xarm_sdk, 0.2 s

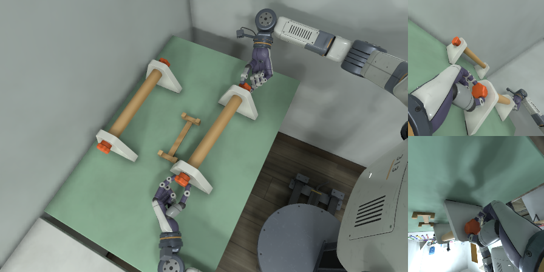R 502 -288 887, 5 100 -1, -48 2 -88, 22, tips 14 20 124, 15 69 126, 7 45 63, -10 43 56, -22 42 51. L 529 104 887, -6 -100 0, -100 6 -4, 22, tips 16 -21 124, 15 -70 125, 7 -45 63, -10 -43 56, -22 -41 51. Base. Camera 330 239 1653, 25 -35 -90, -88 -48 -5
right.set_servo_cartesian([501.5, -287.6, 886.8, -90.6, 28.6, -3.4])
right.set_gripper_position(194)
right.move_thumb(14.4, 20.3, 124.5)
right.move_index(14.9, 69.4, 125.5)
right.move_middle(6.9, 44.9, 62.7)
right.move_ring(-9.9, 43.0, 55.8)
right.move_little(-21.7, 41.6, 51.3)
left.set_servo_cartesian([529.0, 103.8, 887.3, -90.5, -87.8, 177.0])
left.set_gripper_position(191)
left.move_thumb(16.2, -20.8, 124.3)
left.move_index(15.3, -70.0, 125.1)
left.move_middle(6.6, -44.8, 62.7)
left.move_ring(-10.0, -43.4, 55.8)
left.move_little(-21.8, -41.5, 51.1)
base.move(0.0, 0.0, 0.0)

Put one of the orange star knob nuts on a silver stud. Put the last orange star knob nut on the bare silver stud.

right.set_servo_cartesian([501.6, -287.6, 886.9, -90.2, 28.0, -3.3])
right.set_gripper_position(59)
right.move_thumb(16.4, 32.3, 122.5)
right.move_index(16.9, 57.4, 122.5)
right.move_ring(-10.2, 42.4, 55.9)
right.move_little(-21.1, 40.8, 51.6)
left.set_servo_cartesian([528.1, 104.2, 888.3, -96.0, -88.3, 182.6])
left.set_gripper_position(58)
left.move_thumb(16.2, -31.8, 122.3)
left.move_index(16.3, -59.0, 123.1)
left.move_middle(6.6, -44.3, 63.4)
left.move_ring(-10.2, -43.7, 55.6)
left.move_little(-21.1, -40.6, 51.8)
base.move(0.0, 0.2, 0.0)
